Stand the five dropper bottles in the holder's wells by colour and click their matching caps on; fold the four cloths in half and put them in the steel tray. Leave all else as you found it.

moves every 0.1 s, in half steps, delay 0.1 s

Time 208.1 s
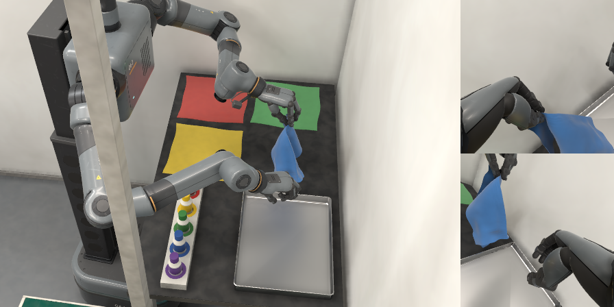C547 R543819504520598507592479532030t517524624i526570625m506570625r487541566e426785466 L552797561541591491411542519000t515464624i524450625m506450624r486458556e499782659

R492502491499496507500 L499498504
hold
R498500499
hold
L500500500
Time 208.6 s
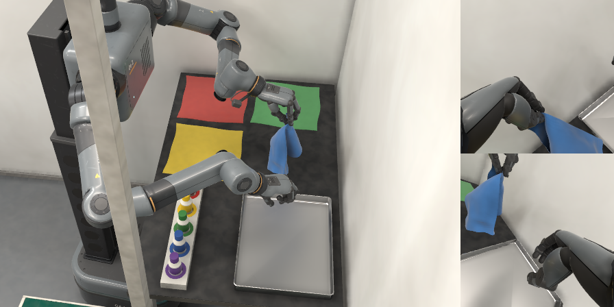C547 R541820503516598507592482534030t517524624i526570625m506570625r487541566e426782464 L552797562541591491411542519000t515464624i524450625m506450624r486458556e498782660

hold
hold
hold
hold
hold
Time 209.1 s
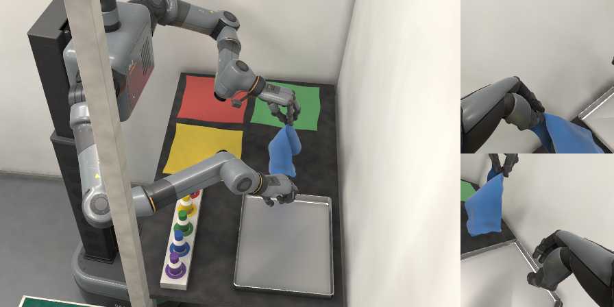C547 R541820503516598507592482534030t517524624i526570625m506570625r487541566e426782464 L552797562541591491411542519000t515464624i524450625m506450624r486458556e498782660

hold
hold
hold
hold
hold
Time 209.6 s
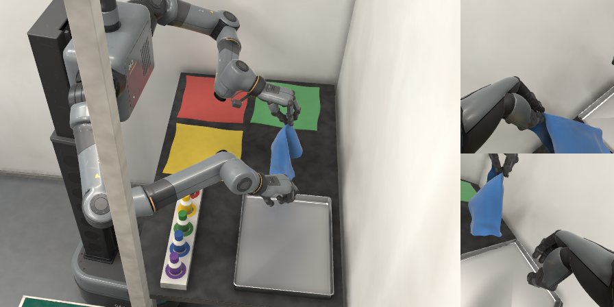C547 R541820503516598507592482534030t517524624i526570625m506570625r487541566e426782464 L552797562541591491411542519000t515464624i524450625m506450624r486458556e498782660

hold
hold
hold
hold
hold
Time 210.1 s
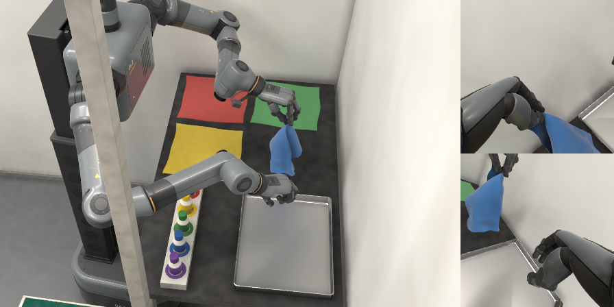C547 R541820503516598507592482534030t517524624i526570625m506570625r487541566e426782464 L552797562541591491411542519000t515464624i524450625m506450624r486458556e498782660

hold
hold
hold
hold
hold
